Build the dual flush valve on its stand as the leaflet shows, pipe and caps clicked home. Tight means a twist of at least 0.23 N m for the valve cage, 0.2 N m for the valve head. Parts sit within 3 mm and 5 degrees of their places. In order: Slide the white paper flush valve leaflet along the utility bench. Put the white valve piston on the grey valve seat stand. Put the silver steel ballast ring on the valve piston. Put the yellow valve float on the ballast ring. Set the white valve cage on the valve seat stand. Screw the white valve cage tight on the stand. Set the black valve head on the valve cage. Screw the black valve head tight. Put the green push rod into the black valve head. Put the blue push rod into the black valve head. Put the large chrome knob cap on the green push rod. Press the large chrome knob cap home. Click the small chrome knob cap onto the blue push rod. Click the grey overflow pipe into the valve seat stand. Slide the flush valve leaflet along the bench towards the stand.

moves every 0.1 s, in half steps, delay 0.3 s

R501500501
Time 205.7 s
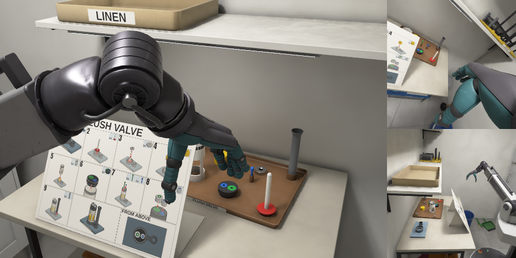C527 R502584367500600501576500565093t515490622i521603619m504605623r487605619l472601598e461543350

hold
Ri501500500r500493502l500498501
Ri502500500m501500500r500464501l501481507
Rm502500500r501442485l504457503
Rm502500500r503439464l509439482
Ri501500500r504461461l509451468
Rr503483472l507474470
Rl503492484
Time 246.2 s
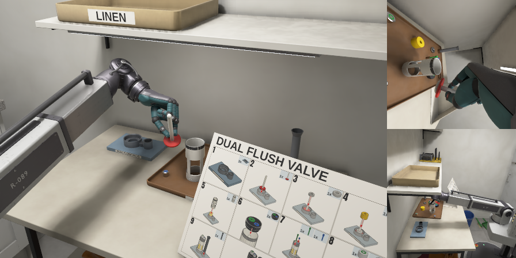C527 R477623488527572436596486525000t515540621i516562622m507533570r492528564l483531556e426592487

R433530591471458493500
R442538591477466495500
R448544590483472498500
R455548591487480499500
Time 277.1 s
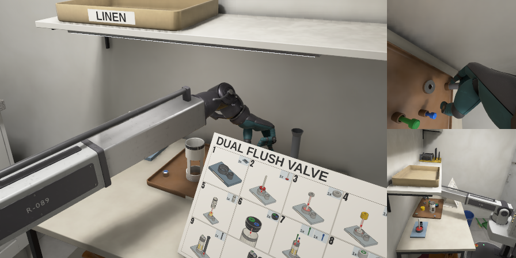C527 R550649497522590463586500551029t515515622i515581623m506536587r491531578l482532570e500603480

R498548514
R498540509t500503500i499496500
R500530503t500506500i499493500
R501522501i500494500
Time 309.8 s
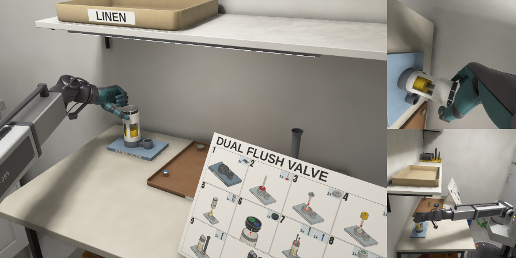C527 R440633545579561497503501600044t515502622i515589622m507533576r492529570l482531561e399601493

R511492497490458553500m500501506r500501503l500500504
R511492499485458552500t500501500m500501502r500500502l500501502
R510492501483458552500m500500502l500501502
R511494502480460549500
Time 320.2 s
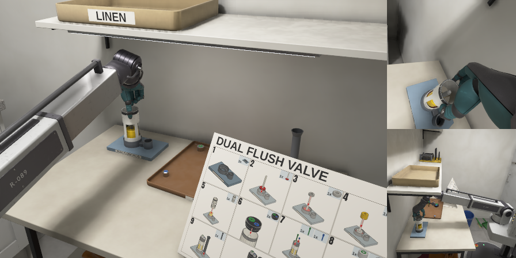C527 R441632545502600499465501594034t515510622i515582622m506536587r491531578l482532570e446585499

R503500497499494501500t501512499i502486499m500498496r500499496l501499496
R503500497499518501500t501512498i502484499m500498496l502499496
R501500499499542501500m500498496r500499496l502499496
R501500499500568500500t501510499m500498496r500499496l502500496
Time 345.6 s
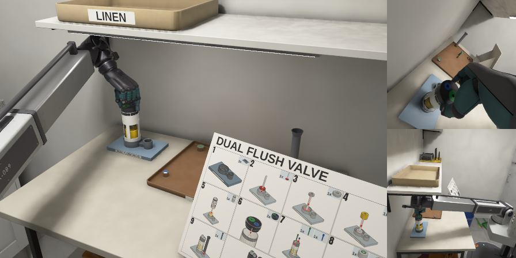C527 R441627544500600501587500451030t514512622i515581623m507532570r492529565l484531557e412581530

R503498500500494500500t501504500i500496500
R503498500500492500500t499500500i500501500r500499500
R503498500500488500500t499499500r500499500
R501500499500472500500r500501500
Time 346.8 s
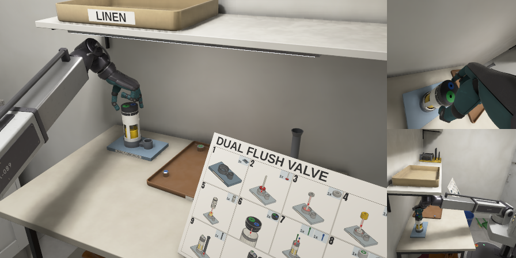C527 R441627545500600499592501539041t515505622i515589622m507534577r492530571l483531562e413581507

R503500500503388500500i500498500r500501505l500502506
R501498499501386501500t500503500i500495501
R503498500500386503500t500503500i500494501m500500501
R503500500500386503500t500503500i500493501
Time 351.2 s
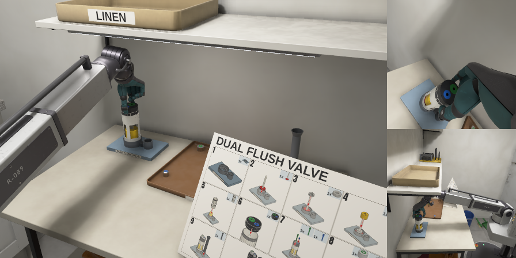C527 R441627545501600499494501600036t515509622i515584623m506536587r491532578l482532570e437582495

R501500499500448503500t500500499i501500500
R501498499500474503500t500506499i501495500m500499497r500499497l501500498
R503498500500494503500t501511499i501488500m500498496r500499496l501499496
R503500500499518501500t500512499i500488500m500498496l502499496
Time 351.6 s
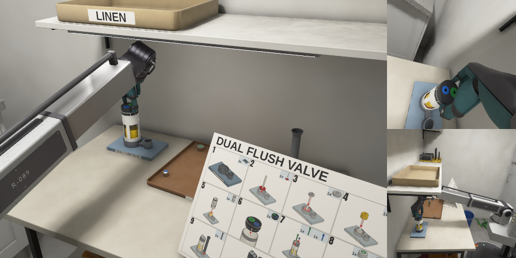C527 R441627545501600500439500579035t515510622i515583623m506536587r491532578l482532570e450581502

R501500499499542501500t500515498i501485499m500498496r500499496l502499496
R501500499500568500500m500498496r500499496l502500496
R503500500500590500500m500499496r500499496l501499496
R504500498500604500500m501499496r500499496l501499496
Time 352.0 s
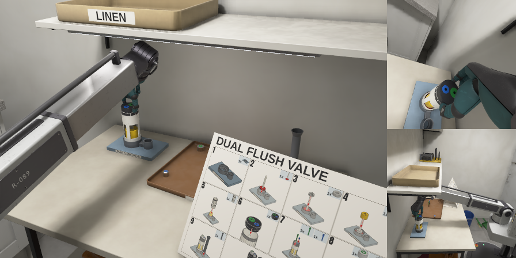C527 R441627545500600500448500585031t515511622i516580623m506534583r492531575l483531566e449581501

R503500500503610500500t502513498m501499496r500499496l500499496
R503500500501612499500i500485499m500499496r500499496
R503498500501614499500m500499496r500499496l500500498
R503498500501614499500m500499496r500499496l500501498
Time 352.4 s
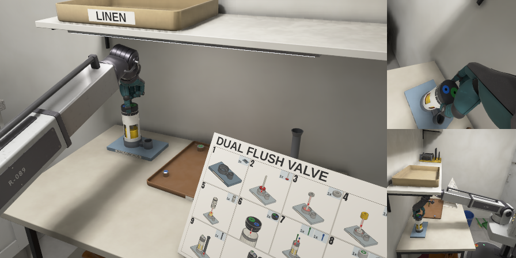C527 R441627545499600499515501599030t514512622i516581623m507533577r492530570l484530560e433582494

R504498498501614499500
R504498498500616497500m500500497r500500496
R503498497500616497500
R501498499499614499500
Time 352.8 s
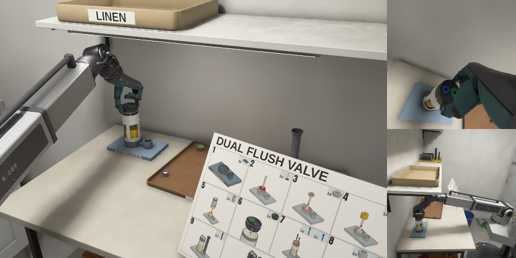C527 R441628545498600500582501557029t515512622i515581623m507532573r492528566l483531557e416582501

R501498499499610499500
R501498499499590499500
R501498499499568499500
R503498500497538500500
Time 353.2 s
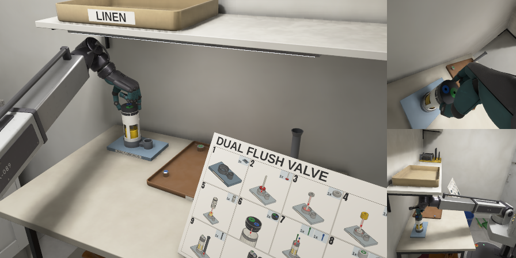C527 R441628544499600501598501480029t515512622i515581623m507532571r492528565l483531557e410581521

R503498500
hold
hold
hold
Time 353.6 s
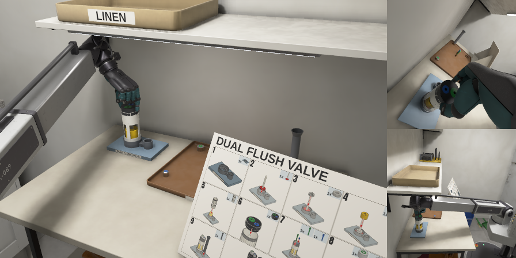C527 R441628544500600500587500450029t515512622i515581623m507532571r492528565l483531557e412581530

hold
hold
R504496498
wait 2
R501498499500498500500t500510499i501489500m500500499
R501498499500494500500t500503500i500496500r500500499
R501498499500490500500t500499500i500501500m500500501r500500499
R503498500500486500500m500500501r499500500
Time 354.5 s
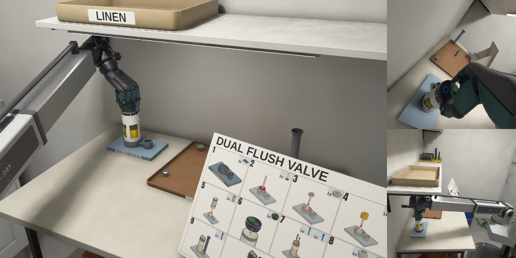C527 R441628544500600500587500451030t515512622i515581623m507532571r492528565l483531557e412581530

R503498500500474500500t499500500i500501500r499500500
R503498500500456500500t499499500i500501500r500500499
R501500499500432500500t499497500i500503500r500500499
R501500499500412500500t499495499i500506499m500501505r500500503l500500503
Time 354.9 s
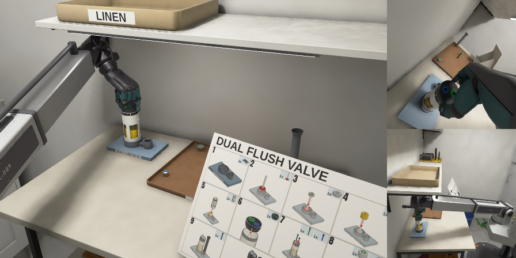C527 R442627544500600500592500461032t516510623i515582623m507532571r492528565l483531557e411581527

R501500499500398500500m500502509r500501505l500500505
R503500500501390501500t500499500m500502510r500501505l499501510
R503500500503386500500t500502500m499503509l499501506
R501500501503384500500t500502500m499503507r500501503
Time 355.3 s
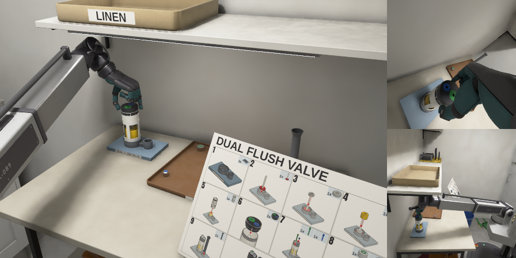C527 R441627544500600499598501519040t515505622i514588622m507533576r492529568l483531559e411581512

R500500500501388501500i501500500r500501503l500501502
R501500499501388501500t500501500i500498500m500501503r499502506l501501506
R503498500501386501500t500503500i500495501
R503498500501386501500i500493501
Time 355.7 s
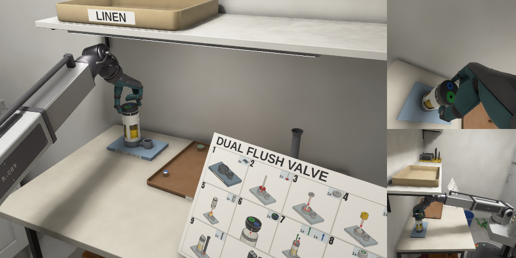C527 R441628545500600499553501585041t515507622i515589622m506536585r492530573l482532565e423582496

R501500501500386503500t500503500i500491500
R500500500500392503500t500502500i500495500l500500501
R503498500502416504500t500502500i500502500
R503498497502448504500t500501500i500497500
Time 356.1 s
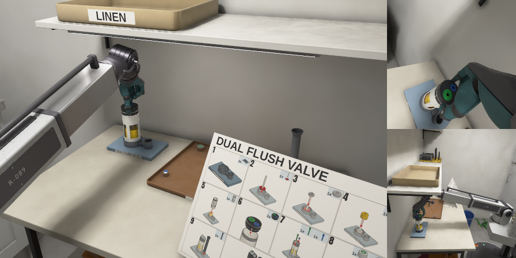C527 R441627545501600499475501597035t515509622i515582623m506536587r491532578l482532570e442581496

R501500499500472503500t500506500i501491500m500499498r500499497l501500498
R501500499499492501500t500510499i501484499m500498496r500499496l502499496
R503500500499518501500t500512499m500498496r500499496
R503500497500542500500t500515498i501483499m500498496r500499496l502500496
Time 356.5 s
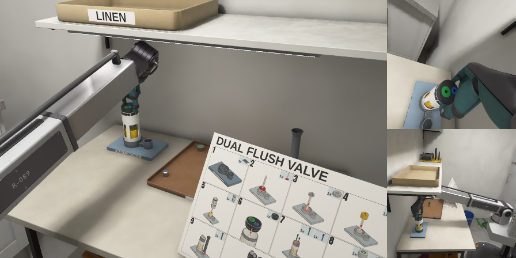C527 R441627545500600501436500577033t515510622i515581623m506536586r491532578l482532570e451581503

R503500497500570500500m500498496r500499496l502500496
R504500498500590500500m500498496r500499496
R504500498500604500500t502513498m500499496r500499496l501499496
R503500500501610499500m500499496r500499496l500499496
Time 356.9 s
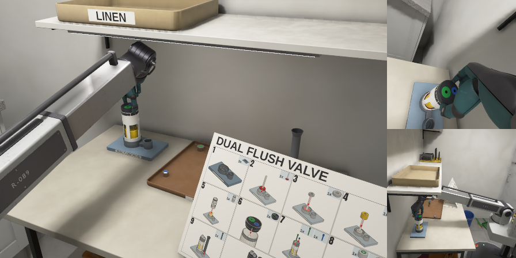C527 R441627545500600500460500592030t514512622i515580623m506533581r491530574l483531564e446581498

R503500500503604500500m501499496r500499496
R504500498503594500500m501499496r500499496l500500497
R503500500501580499500m500499496r500500496
R503498500500566497500m500500497r500500496
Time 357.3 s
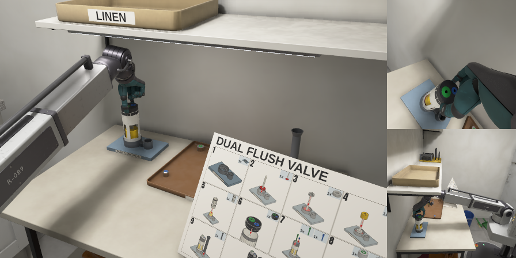C527 R441627545499600499532501595029t515512622i515580623m507532576r492529569l483530560e429582494

R501498499500558497500
R503500500501556499500m500501498r500500497l501501499
R503500500500554500500
R504500498500556500500
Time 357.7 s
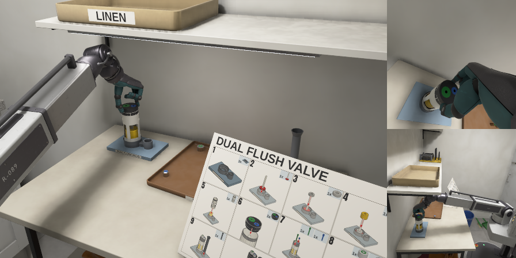C527 R441627545500600500574500567029t514512622i515580623m507531572r492529566l483530557e418582499

R503500497500556500500t506513498m500501499r500500498l500500501
R503498497500556500500
R501498499500556500500t509513498m500500499
R500500503500556500500
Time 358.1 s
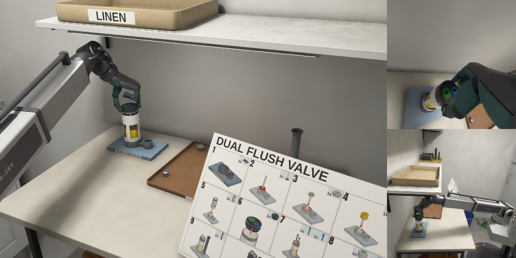C527 R441627544500600500594500534029t510512622i516580623m507532571r492529565l483531556e413582507

R501500501500556500500t512514498
R501500501499556501500
R501500501499558501500t514514498
R502500504500556500500
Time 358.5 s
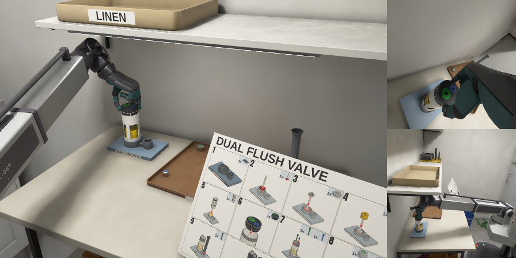C527 R442627544500600501600500495029t509512622i516580623m507532570r492529564l483531556e410581517

R502500504500548500500
R501500501499538501500
R501498501499522501500
hold
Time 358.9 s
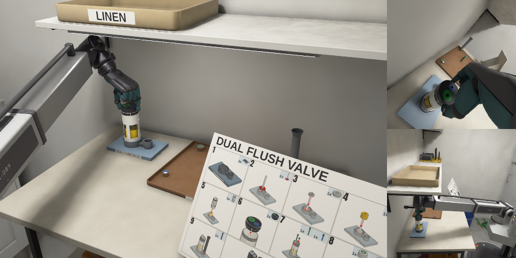C527 R441627544501600501591500459029t511512622i516580623m507532570r492529564l483531556e411581527

hold
R501500499500500500500t507511499i499488499
R501500499500496500500t502504500i499496500r500500499l501500500
Rt500499500i500501500r500500499l500500499
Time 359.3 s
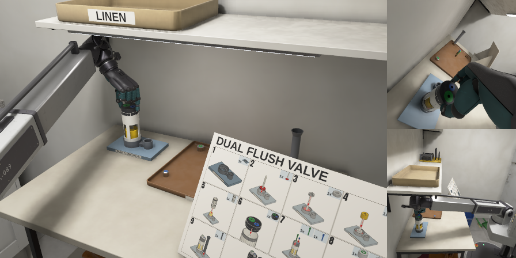C527 R441627544500600500587500451030t513511622i516580623m507532570r492529564l483531556e412581530

Rr499500500l500500501
Rt500499500r499500500l500500501
Rt500499500i500501500r500500501l500500501
Rt500497500i500502500r501500500
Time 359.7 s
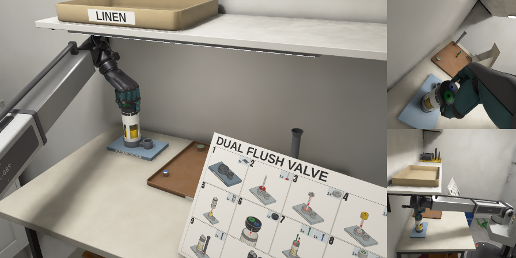C527 R441627544500600500588500453032t513510623i516582623m507532570r491528565l483531556e412581529

Rt501494499i500507499m500501505r500500503l500500502
Rt501496499m500502509r500501505l500500508
Ri499504499m500502509r500501505l500500510
R503498500500494500500t501501500m499503509l500500505
R503494500500480500500m499502508r500501503l500500505
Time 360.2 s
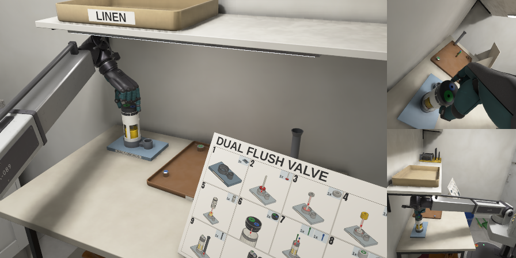C527 R441628544500600500588500453041t514505622i516588623m507533574r492529568l482531559e412581529

R501490499500468500500i500501500m499502507r499501503l500500504
R501488499500460500500m500501504
R501488499500456500500r499501503l500501502
R501490499500456500500r500501503l501501502
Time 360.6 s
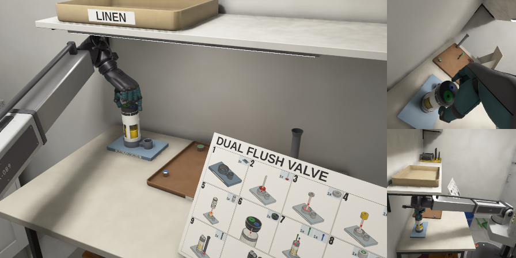C527 R441627544500600500593500464042t515505622i515589622m506536585r492530573l482531566e411580526

R501490499501456501500r500501503l501501502
R503488500501456501500l501501502
R504486498500460500500l500501502
R504482498500470500500
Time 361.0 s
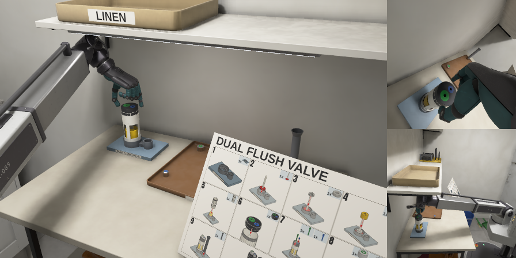C527 R441624544500600500600500495043t515505622i515590622m506536586r491531577l482531569e410579517

R501482499501482499500
R501490499
R501496499500498500500
hold
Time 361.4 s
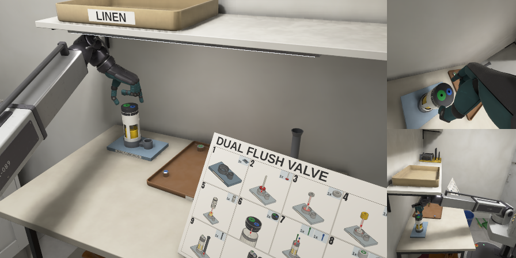C527 R441621544500600500598500518042t515506622i515590622m506536586r491532578l482532570e411576511

R503500500
hold
hold
R503502500
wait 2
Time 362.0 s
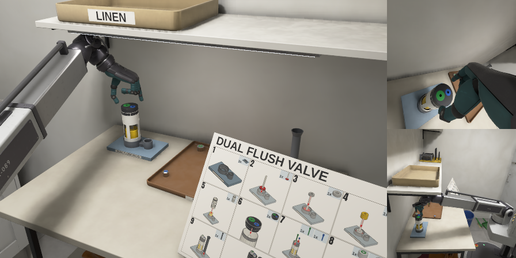C527 R441621544500600500598500519042t515506622i515590622m506536586r491532578l482532570e411576511

hold
Rm500500501
Rt500497501i501503500m499504508
Rt500492501i504508499m498520526
Rt500488500i506512497m499543534
Rt500488499i506511497m501561526
Ri505507498m502549512
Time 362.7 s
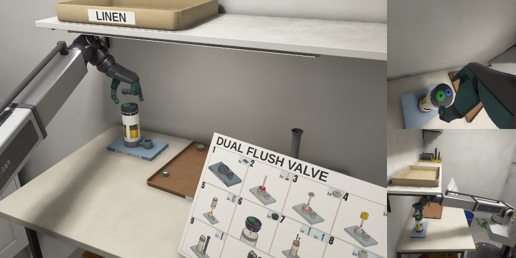C527 R441621544500600500598500519046t515504622i516591622m506538591r491532578l482532570e411576511

Rm502529502
Rt500498500
hold
R510498495t500504501i500498501m500497500
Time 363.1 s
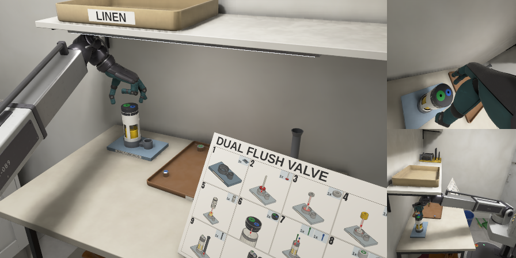C527 R441621544500600500598500519093t515491622i523603619m506599623r491532578l482532570e411576511

R528494485494496500500t500508501i500494502m500493500
R551492471487490496500t500511500i500492502m500490499
R573494458481488494500t500510500i500490503m500490500
R590498449480486492500t500509499i500490502m500490499
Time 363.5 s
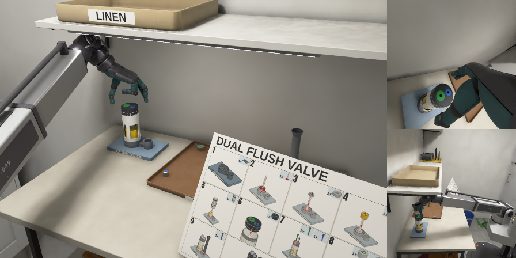C527 R443621544500600499598500519093t515492622i524603619m507603623r491532578l482532570e413575510

R597500447478484491500t500509500m500489500
R595500446477484490500t500510500i500492501m500489500
R595502446477484490500t500509500i500491500m500489500
R595502446477484490500t500507500i500489500m500489500
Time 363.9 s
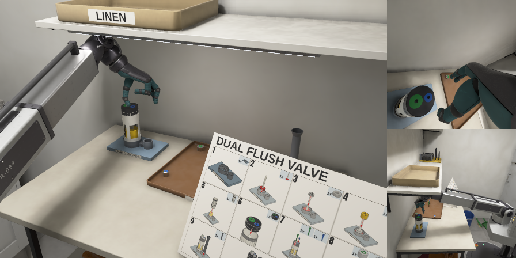C527 R458620534505599487596499529071t515504622i524591623m507590623r491532578l482532570e426575505

R595504446477484490500t500505500i500489500m500489500
R592506446478484491500t500505500i500489500m500489500
R592508446478484491500t500506500i500489500m500495500
R594512445478484488500t500507500i500495500m500495500
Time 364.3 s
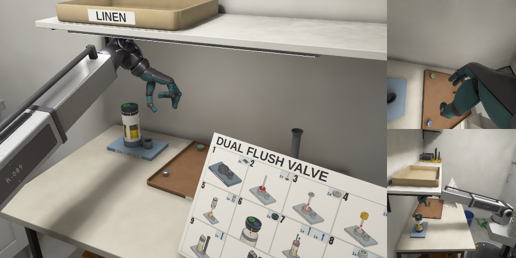C527 R479620523515595471591498540048t515514622i524579623m507576623r491532578l482532570e441577499

R594516445478484488500t500507500i500495500
R592520446480484487500
R592524446480486487500t500505500
R588528448481486488500t500501500
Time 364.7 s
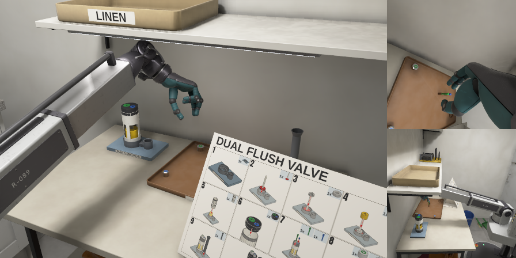C527 R499622511525588459586499551032t515521622i524569623m506568623r491532578l482532570e454582491

R581528452484486488500t500506498i499497499m500497499r500499498l501500499
R566526460485488489500t500503500i499500500m499500500r500500499l500500501
R548518471488490492500i500501500m500501500
R532512483494494495500
